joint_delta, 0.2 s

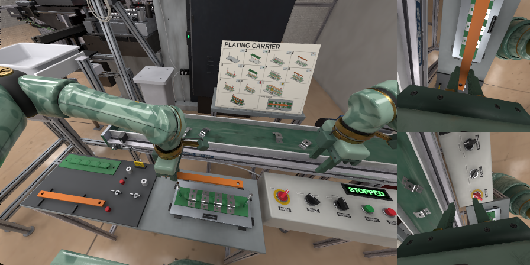R joints 89 62 -83 112 -130 112 103, 445 -303 994, 0 0 -100, -100 0 0, 41. L joints 100 36 -104 127 114 -95 30, 357 122 957, -1 1 -100, -100 -1 1, 19. Torso joints 335. Base. Head 9 46. Camera 147 12 1373, 69 11 -72, 16 -99 0

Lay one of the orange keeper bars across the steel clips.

R500500500500501500500500 L488446505464490513513481 B500500500
